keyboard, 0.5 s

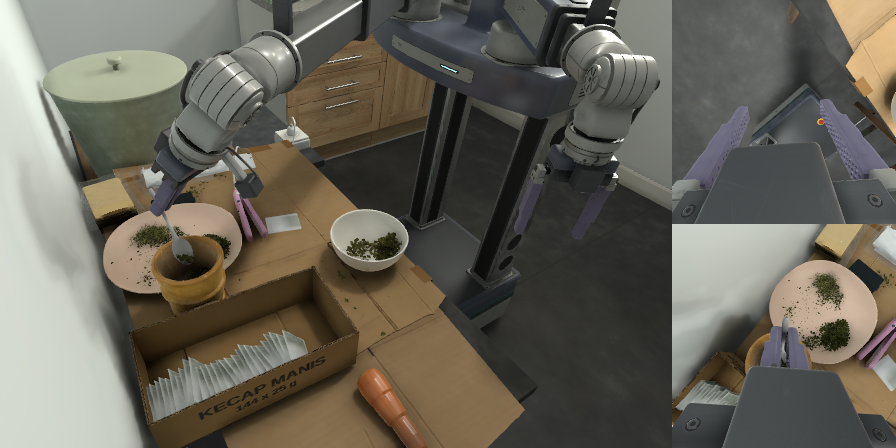R -239 388 488, -54 82 21, 43 6 90, 5. L 356 432 512, 0 100 0, -99 0 10, 80. Camera 608, 2 65 76, 100 -4 0

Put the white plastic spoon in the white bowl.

R> d34 r78 s17 i11 q8 j22
